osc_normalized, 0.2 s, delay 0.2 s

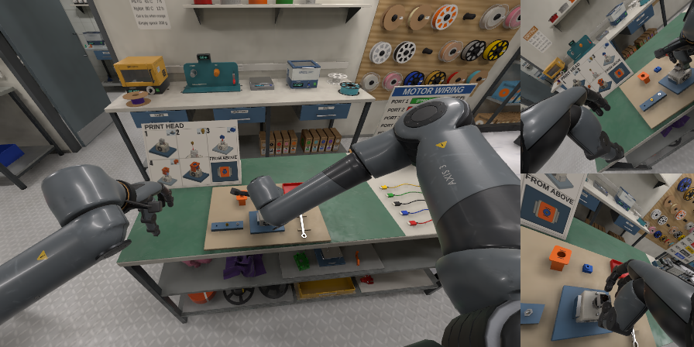R 572 -148 103, 1 2 -100, 82 -58 -1, 8, tips 17 29 107, 25 64 109, 6 43 75, -13 40 67. L 482 157 264, 0 0 -100, -99 15 0, 69, tips 17 -4 124, 27 -89 125, 6 -90 125, -13 -40 66. Camera 132 -21 669, 73 -16 -66, -22 -98 0

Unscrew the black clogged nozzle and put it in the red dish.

[-0.008, 0.003, 0.005, 0.008, 0.005, -0.649, 0.83, 0.000, 0.000, 0.000, 0.000, 0.000, 0.000, 0.000, 0.000, 0.000, 0.000, 0.000, 0.000, 0.000, 0.001, 0.000, 0.000, 0.000, 0.001, -0.43, 0.000, 0.000, 0.000, 0.000, 0.000, 0.000, 0.000, 0.000, 0.000, 0.000, 0.000, 0.000]
